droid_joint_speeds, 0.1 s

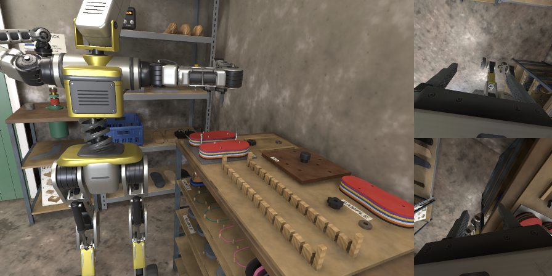R joints 86 107 -79 106 93 -96 -136, 272 -536 154, 0 0 -100, -70 -71 0, 65. L joints 131 68 -110 124 -68 97 -125, 333 269 234, 0 0 -100, 0 -100 0, 110. Torso joints 429. Base. Camera -981 -151 439, 90 -25 -35, -25 -97 7

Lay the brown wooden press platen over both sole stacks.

[-0.01, -0.01, -0.01, -0.02, 0.00, 0.01, -0.01, 0.41, 0.00, 0.01, 0.00, 0.01, 0.01, 0.01, 0.01, 0.00, 0.000, -0.232, -0.001, 0.38]
